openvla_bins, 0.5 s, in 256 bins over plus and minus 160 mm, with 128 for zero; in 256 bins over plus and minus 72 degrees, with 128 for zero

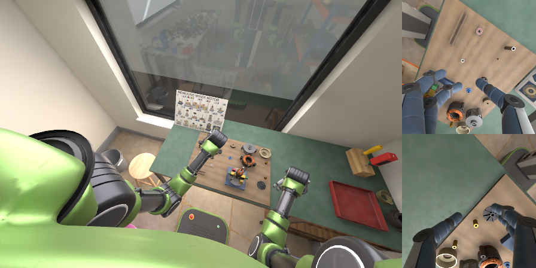R 494 298 812, -3 58 81, -88 37 -29, 58, tips 0 -21 145, 12 48 147, -12 61 146. L 71 102 851, 2 61 79, -15 -78 60, 37, tips 0 21 145, 12 -49 147, -12 -18 147. Base. Camera 947, 0 -57 -82

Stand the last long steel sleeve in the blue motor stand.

128 128 128 128 128 128 117 128 128 128 128 128 128 128 128 128 80 100 199 129 129 132 77 128 128 128 128 128 128 128 128 128 128 128 128
